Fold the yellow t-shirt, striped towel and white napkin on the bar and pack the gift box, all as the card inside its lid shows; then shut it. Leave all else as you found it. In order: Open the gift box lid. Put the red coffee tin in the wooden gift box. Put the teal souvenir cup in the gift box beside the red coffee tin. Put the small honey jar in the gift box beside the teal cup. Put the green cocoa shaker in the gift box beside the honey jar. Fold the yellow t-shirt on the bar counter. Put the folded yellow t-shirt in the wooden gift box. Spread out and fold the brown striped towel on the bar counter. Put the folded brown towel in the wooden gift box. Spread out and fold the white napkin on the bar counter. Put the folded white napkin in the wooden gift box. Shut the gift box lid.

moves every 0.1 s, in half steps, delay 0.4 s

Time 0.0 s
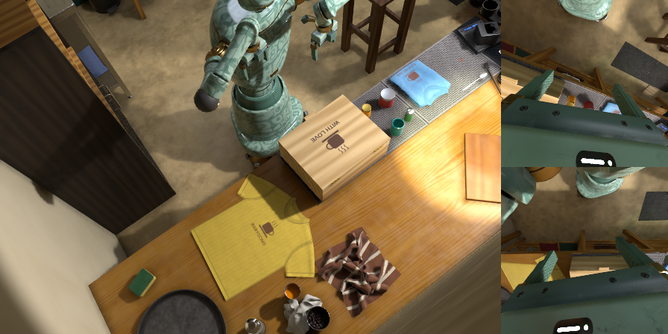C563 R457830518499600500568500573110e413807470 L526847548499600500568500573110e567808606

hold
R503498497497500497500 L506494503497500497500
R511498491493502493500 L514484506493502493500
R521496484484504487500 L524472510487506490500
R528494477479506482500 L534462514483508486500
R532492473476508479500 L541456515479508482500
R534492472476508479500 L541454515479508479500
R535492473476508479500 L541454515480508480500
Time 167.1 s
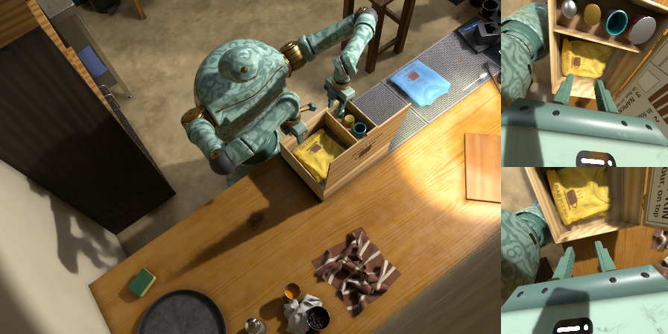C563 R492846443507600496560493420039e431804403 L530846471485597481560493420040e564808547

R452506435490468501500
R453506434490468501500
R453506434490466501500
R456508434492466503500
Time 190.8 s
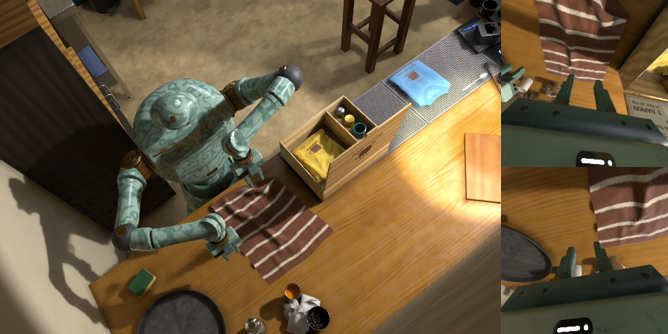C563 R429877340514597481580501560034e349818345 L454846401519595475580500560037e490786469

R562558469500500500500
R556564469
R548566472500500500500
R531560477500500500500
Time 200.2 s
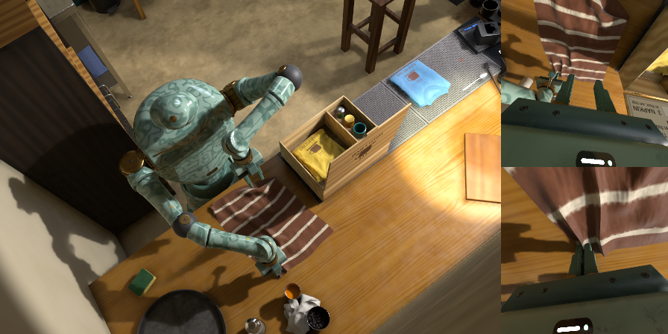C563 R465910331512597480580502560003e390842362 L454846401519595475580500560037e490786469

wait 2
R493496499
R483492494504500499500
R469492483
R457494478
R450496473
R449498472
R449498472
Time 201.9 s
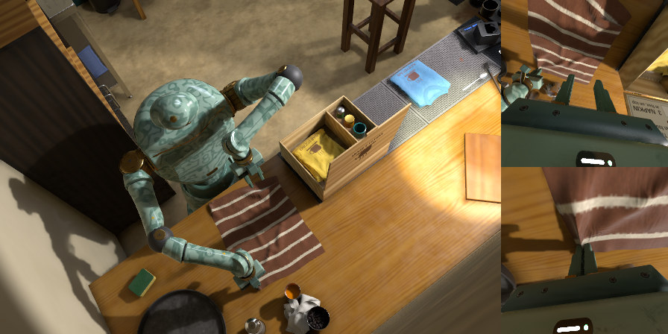C563 R444908319513598482580500560003e368838348 L454846401519595475580500560037e490786469

hold
hold
hold
hold
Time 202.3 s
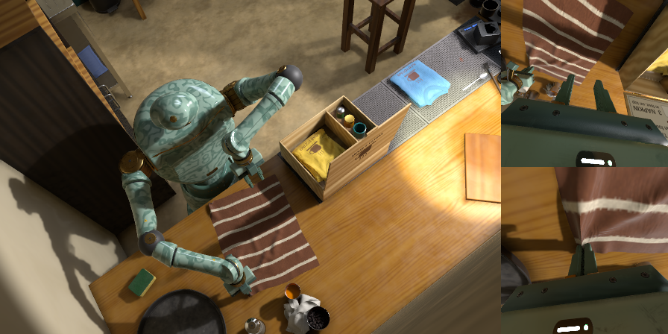C563 R436908314513598482580500560003e361837346 L454846401519595475580500560037e490786469

L508510489
L518524473499502499500
L530540456497506497500
L538550445496508499500
L542556440496506499500
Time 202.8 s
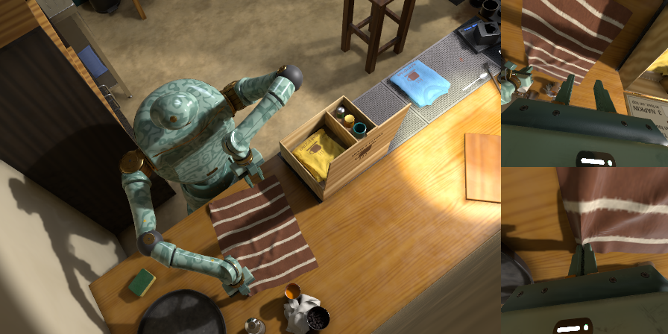C563 R435908313513598482580500560003e361837346 L454846401519595475580500560037e490786469

L544556439496506499500
L542556438497506497500
L542556438496508496503
L541554439494508497500
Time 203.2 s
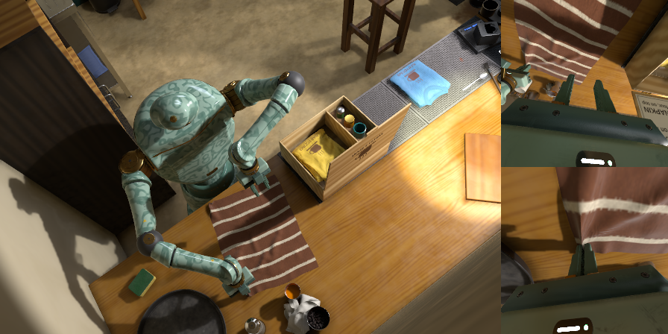C563 R435908313513598482580500560003e361837346 L460853393519595473582500558037e492791465

L542554438494506497500
L542556438496506499500
L542556438496508499500
L542556438494508497500
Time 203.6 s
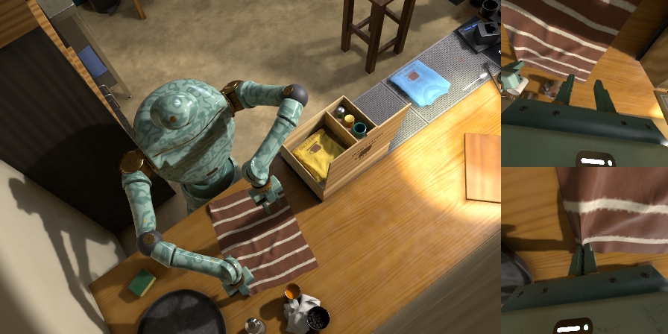C563 R435908313513598482580500560003e361837346 L469865380519594471584500554040e494799457

L542556438494506497503
L542554438494506497500
L541554436496506499500
L538556436
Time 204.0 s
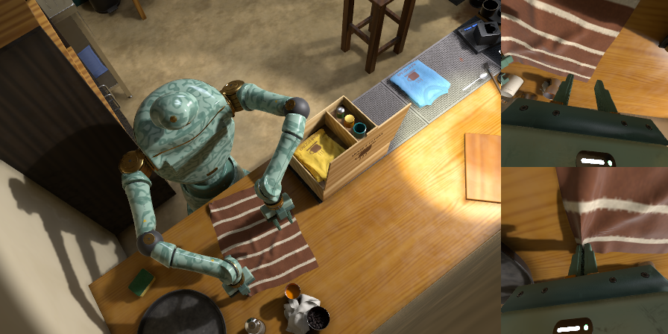C563 R435908313513598482580500560003e361837346 L478877367518593468587500549040e494809450

L535556436499502499500
L534556435499502499500
L529558439
L522554457497502500500
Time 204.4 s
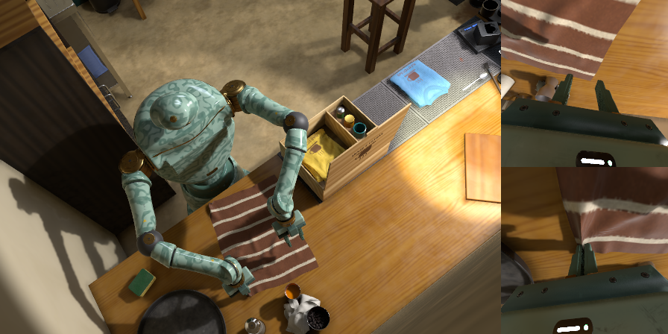C563 R435908313513598482580500560003e361837346 L487889354518592464589500545043e492820442

L513544479
L507524493
hold
hold
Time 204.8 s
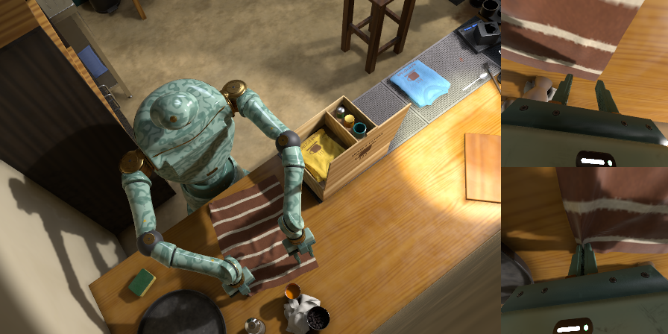C563 R435908313513598482580500560003e361837346 L494902341518592464590500544043e483834431

hold
hold
hold
hold
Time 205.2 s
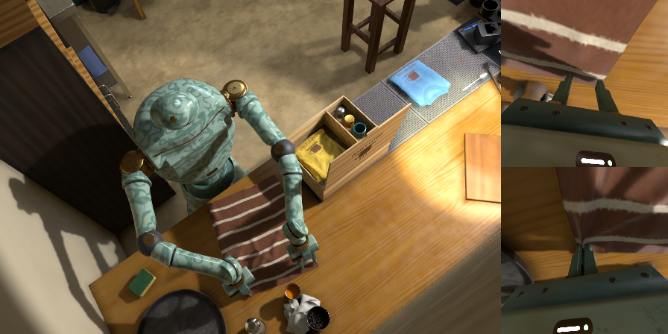C563 R435908313513598482580500560003e361837346 L496908338517591463590500543043e479840428

L499496499
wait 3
L500504500
L501510496
L501514496
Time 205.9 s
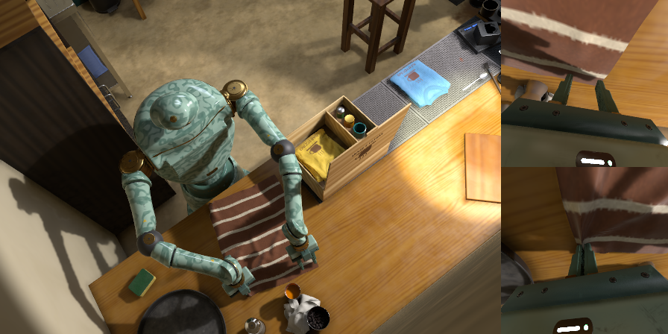C563 R435908313513598483580500560003e361837346 L496907338517591463590500543043e479840428

L501510496
L501508499500500500497
L501508499500500500496
hold
hold
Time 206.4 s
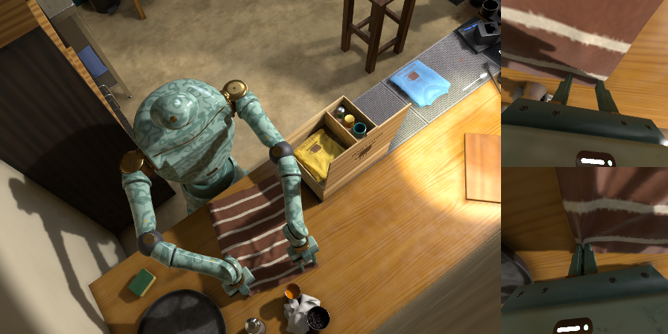C563 R435908313513598483580500560003e361837346 L497909337517591463590500543043e477842427

hold
hold
L499508501500500500503
hold
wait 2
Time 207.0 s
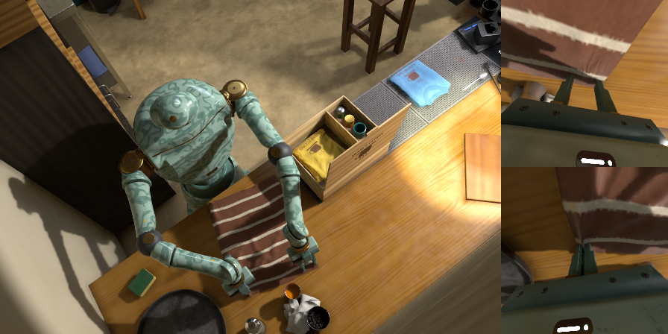C563 R435908314513598482580500560003e361837346 L497909337518591463590500544039e476842427

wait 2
R500500500 L497508500501500501494
L496508499
L493508499501500501490
L492508497
L492508497500500500493
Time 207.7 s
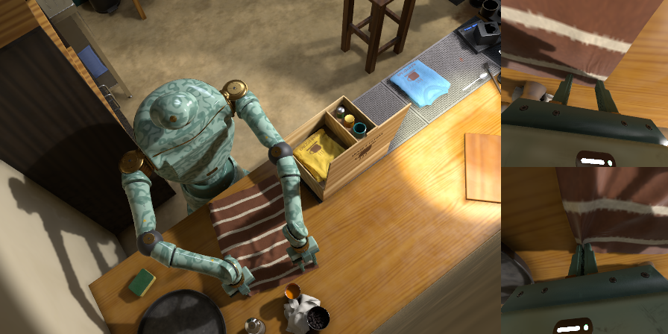C563 R435908313513598482580500560003e361837346 L497909337518591463590500544042e477842427

L490508499
L492510500500500500494
L492510497
L492508497501500501493
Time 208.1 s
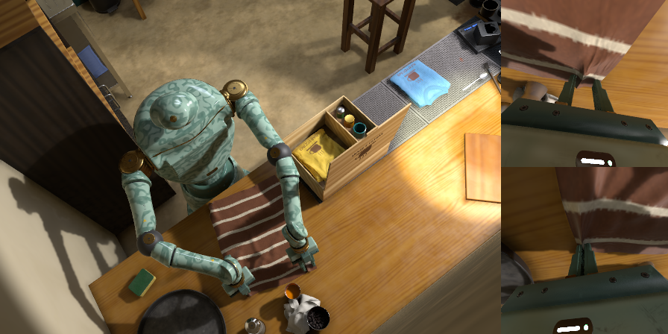C563 R435908313513598482580500560003e361837346 L496909336518591463590500544031e475842426

L490508499
L489510497501500501494
L489510497501502501494
L490508499
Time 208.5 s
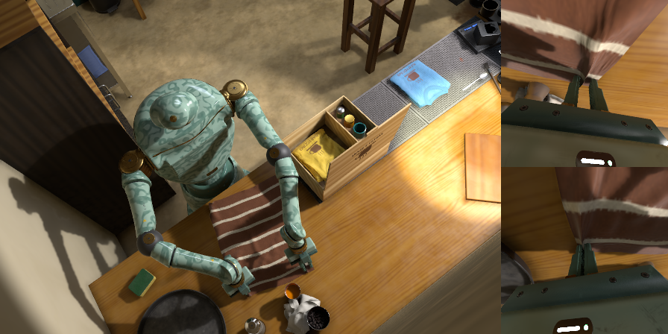C563 R435908314513598482580500560003e361837346 L495909336519591463590499544019e475842425

hold
L494510500500500500495
hold
hold
